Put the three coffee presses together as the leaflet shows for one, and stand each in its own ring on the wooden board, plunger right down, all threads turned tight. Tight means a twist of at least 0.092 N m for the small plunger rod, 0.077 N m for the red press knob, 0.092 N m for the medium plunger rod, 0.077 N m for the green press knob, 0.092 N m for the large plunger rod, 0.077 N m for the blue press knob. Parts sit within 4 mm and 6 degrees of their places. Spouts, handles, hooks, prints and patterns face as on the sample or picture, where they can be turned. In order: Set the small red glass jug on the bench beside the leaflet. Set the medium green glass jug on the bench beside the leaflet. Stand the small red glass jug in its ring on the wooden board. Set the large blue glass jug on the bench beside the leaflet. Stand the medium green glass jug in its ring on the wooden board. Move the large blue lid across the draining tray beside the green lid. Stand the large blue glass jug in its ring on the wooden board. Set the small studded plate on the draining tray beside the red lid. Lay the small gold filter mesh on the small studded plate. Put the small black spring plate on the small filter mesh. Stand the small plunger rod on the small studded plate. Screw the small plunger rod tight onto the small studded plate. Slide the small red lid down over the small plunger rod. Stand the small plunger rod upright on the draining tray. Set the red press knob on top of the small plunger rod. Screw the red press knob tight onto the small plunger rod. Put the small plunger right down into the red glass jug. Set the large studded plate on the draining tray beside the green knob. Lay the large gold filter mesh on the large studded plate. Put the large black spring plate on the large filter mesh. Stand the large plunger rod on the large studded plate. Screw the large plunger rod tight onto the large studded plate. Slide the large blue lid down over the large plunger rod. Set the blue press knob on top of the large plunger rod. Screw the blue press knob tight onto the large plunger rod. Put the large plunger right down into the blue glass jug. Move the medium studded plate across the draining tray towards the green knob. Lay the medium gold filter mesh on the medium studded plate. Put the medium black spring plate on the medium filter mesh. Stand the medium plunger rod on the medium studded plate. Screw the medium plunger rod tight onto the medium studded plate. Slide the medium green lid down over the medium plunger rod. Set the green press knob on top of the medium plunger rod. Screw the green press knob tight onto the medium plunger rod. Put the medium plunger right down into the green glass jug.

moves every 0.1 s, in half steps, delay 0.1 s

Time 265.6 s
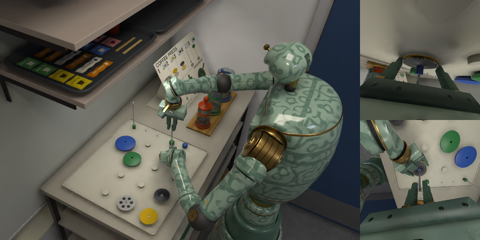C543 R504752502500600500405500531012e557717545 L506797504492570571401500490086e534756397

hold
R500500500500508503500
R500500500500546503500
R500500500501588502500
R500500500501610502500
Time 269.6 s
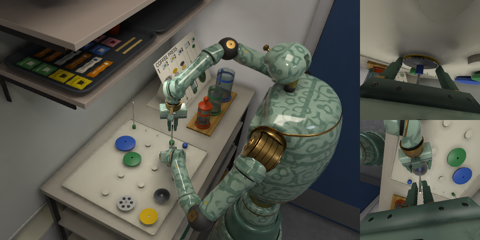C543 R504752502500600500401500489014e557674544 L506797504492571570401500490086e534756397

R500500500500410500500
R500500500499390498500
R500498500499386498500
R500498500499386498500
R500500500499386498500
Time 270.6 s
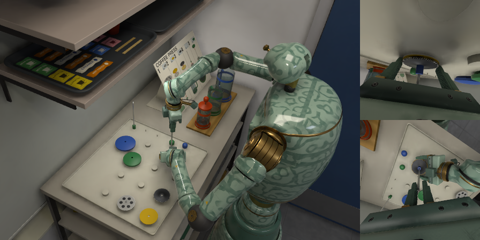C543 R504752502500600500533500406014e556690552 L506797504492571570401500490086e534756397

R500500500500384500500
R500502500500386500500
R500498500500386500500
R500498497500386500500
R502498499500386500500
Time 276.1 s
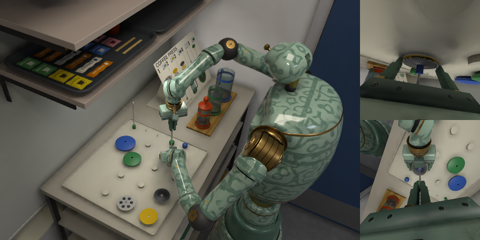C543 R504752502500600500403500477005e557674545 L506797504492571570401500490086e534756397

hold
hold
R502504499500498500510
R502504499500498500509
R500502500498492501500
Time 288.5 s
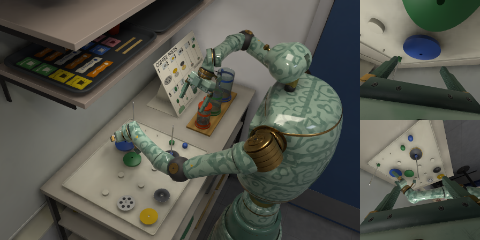C543 R522727515464587465570500428110e584687592 L448786520473575560409500459110e514739436

L504522502
L504528502
L503532500
L502530499
L502522499
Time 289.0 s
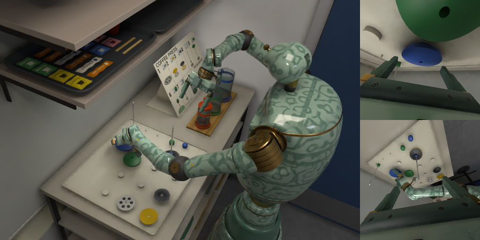C543 R522727516464587465570500428110e584687592 L449793520473576560409500459110e515740438

L500514500
hold
hold
L502500499
L502500499500500500483
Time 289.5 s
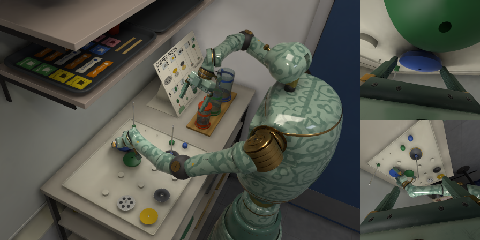C543 R522727515464587465570500428110e584687592 L449796521473575560409500459110e516741439

hold
hold
hold
L502498499500500500494
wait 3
L500490500
L500478500
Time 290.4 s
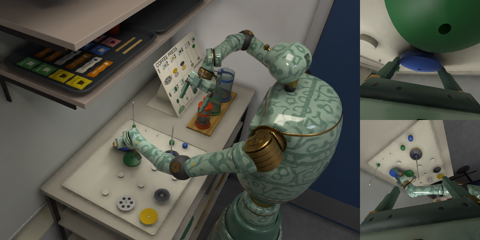C543 R522727515464587465570500428110e584687592 L449796520473575560409500459097e516741439

L504460499
L512446496500502500500
L528434493500504500500
L544426488500508500500
L556420484502510499500
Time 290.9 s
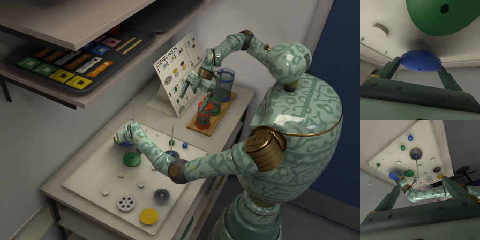C543 R522727516464587465570500428110e584687592 L452785520474576560408500460097e515741433

L565418482502512499500
L569418481500514500500
L569416481500514500500
L568416482500514497500
L568416482500512497500
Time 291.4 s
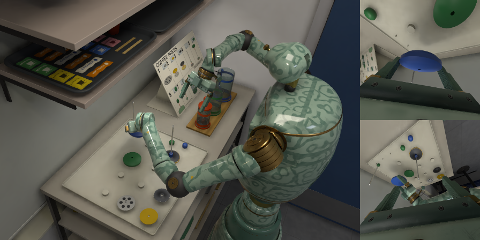C543 R522727515464587465570500428110e584687592 L468764515480575563405499470097e513740418

L569416481500512500500
L570418483500514500500
L575428482500514497500
L581444480500514497500
L587464475500512500500
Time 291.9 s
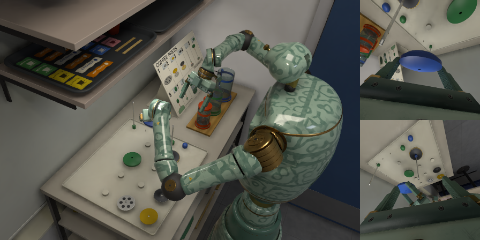C543 R522727515464587465570500428110e584687592 L486744510487575564402500480097e509733410

L587482475500512500500
L572494482499510498500
L550498489
L523498494500504500500
hold
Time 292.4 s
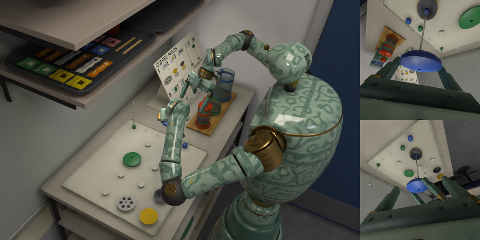C543 R522727515464587465570500428110e584687592 L505739504492576565401500488097e509730404

hold
hold
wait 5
L503500500
L503504500
L501508502
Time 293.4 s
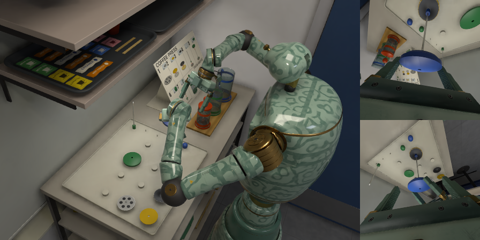C543 R522727515464587465570500428110e584687592 L506739504493575565401500490097e509730404

L500510500
L500514500
L502518499
L502520499
L502524499
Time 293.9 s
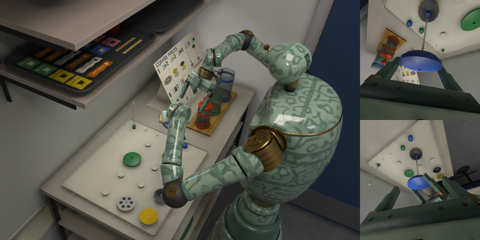C543 R522727515464587465570500428110e584687592 L506743505493575565401500490097e511732403

L500536500
L500550500
L502566499e532542492
L502578499
L500584500
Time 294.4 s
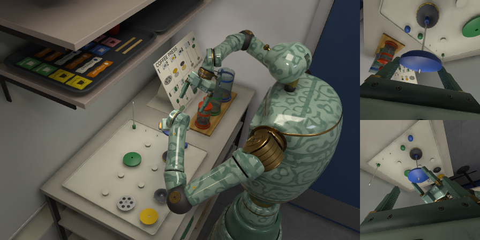C543 R522727515464587465570500428110e584687592 L506754505493576565401500490097e516739401

L500586500
L502584499
L502582499
L502576499
L502566499
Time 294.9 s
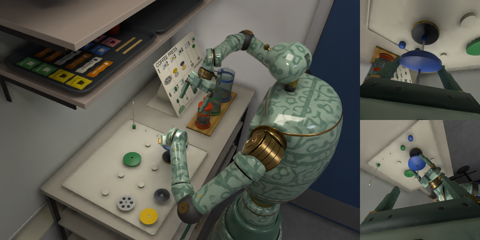C543 R522727515464587465570500428110e584687592 L506777505493575565401500490097e525749399

L500548497
L500530497
L502516499
L501508502
L500502500
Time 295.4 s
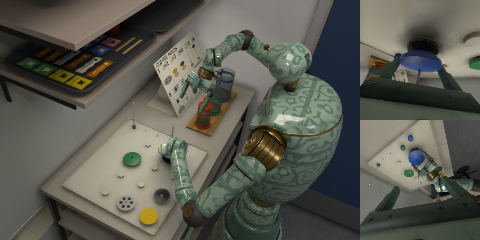C543 R522727515464587465570500428110e584687592 L506788504493575565401500489097e529753399

L500500500
hold
hold
L502498499500500500513
hold
hold
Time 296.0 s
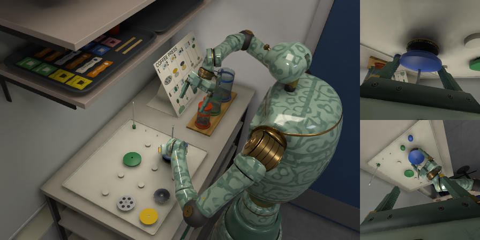C543 R522727515464587465570500428110e584687592 L506789505493575565401500489097e529753399

hold
hold
L502494493
L502486483
L504474469
L505466458
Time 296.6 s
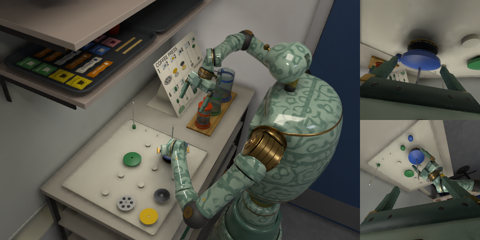C543 R522727515464587465570500428110e584687592 L506787502493575565401500489110e529752397

L509464457500498500500
L514466463500492500500e507486464
L524476481499484498500e515504483
L531484501499476498460
L540492515499468498460
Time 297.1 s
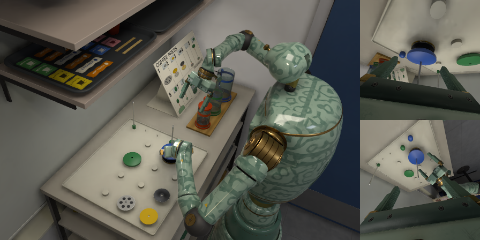C543 R522727515464587465570500428110e584687592 L510779494488576564402500481110e530748388

L543496522499464498460
L541498529500462500489
L536498533500460500500
L530500538500460500500
L523502543499460498476
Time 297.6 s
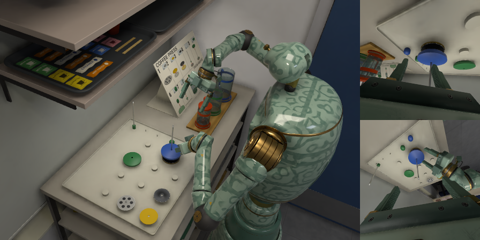C543 R522727515464587466570500428110e584687592 L520778501468576556414500450060e539760400

L519504546499462498500
L516504549500462500500
L513508549498462501500
L507512548500462500500
L495520545500464500500
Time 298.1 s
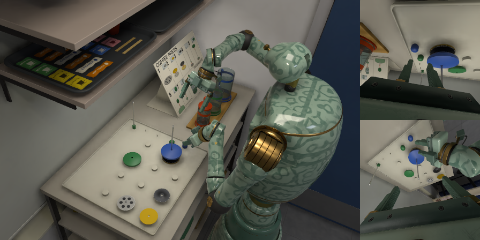C543 R522727515464587466570500428110e584687592 L524780513451577541436500423036e554770424

L483528539501466502496
L481526530501474502500
L485518520500484500500
L493510508
L498504501500498500500
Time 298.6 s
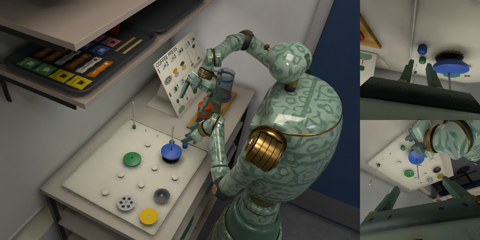C543 R522727516464587466570500428110e584687592 L520786522442577528456500410032e560770438

hold
L500498500
hold
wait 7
L502506499e491498495
L502514499
